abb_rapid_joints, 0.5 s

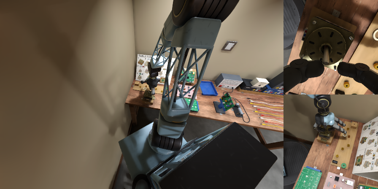R joints 41 18 17 135 -10 27 5, 466 -191 133, 2 0 -100, 94 -35 2, 20, tips 0 -22 158, 30 122 160, 0 20 160, -30 122 159. Torso joints 473. Base. Camera 4 168 836, 53 -29 -80, -49 -87 0
MoveAbsJ [40.7,18.2,16.9,134.6,-10.5,27.5,5.1], vmax, fine, tool0;
g_MoveTo 19.6;
Set_thumb [0.0,-22.5,157.7];
Set_index [30.3,121.7,159.7];
Set_middle [0.0,20.4,159.8];
Set_ring [-30.3,122.0,159.0];
Set_torso [472.8];
Set_base [0.0,0.0,0.0];

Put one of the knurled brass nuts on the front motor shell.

MoveAbsJ [50.2,27.3,15.8,125.3,-14.2,29.0,-12.1], vmax, fine, tool0;
g_MoveTo 20.1;
Set_thumb [0.0,-22.6,157.7];
Set_index [30.3,125.8,155.8];
Set_middle [0.0,20.5,159.7];
Set_ring [-30.3,124.1,157.1];
Set_base [0.1,0.0,0.0];
